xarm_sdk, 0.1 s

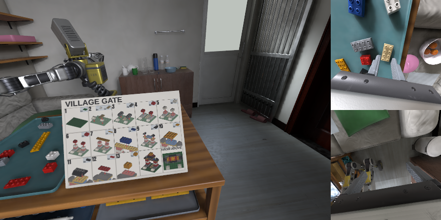R 281 -370 952, 0 0 -100, 0 -100 0, 110. L 219 750 850, 0 0 -100, 99 -17 0, 30. Base. Camera -518 1271 1210, -9 -89 -44, -99 12 -5
right.set_servo_cartesian([281.1, -370.5, 951.7, -180.0, 0.0, 0.0])
right.set_gripper_position(850)
left.set_servo_cartesian([219.1, 750.3, 849.6, -179.9, 0.0, 80.4])
left.set_gripper_position(235)
base.move(0.0, 0.0, 0.0)

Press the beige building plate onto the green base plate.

right.set_servo_cartesian([281.0, -370.5, 951.8, -180.0, 0.0, 0.0])
left.set_servo_cartesian([219.9, 750.4, 843.6, -180.0, 0.0, 80.4])
